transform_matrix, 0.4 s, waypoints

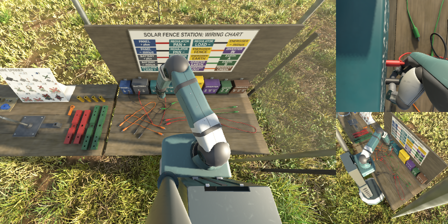R 601 270 66, 58 57 -58, -30 -52 -80, 0, tips 12 35 106, 19 56 108, 7 45 62. Base. Head 0 64. Camera 0 174 899, 44 0 -90, 0 -100 0
matrix: 0.756 -0.298 0.583 0.601 -0.641 -0.518 0.566 0.270 0.133 -0.802 -0.583 0.066; gripper: 0.000; thumb: 0.012 0.035 0.106; index: 0.019 0.056 0.108; middle: 0.007 0.045 0.062
base: 0.000 0.000 0.000
head: 0.001 1.116

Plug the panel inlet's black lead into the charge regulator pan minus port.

matrix: 0.764 -0.286 0.579 0.612 -0.630 -0.523 0.574 0.274 0.139 -0.803 -0.580 0.068; thumb: 0.021 0.059 0.090; index: 0.025 0.033 0.091
base: 0.000 0.000 -0.001
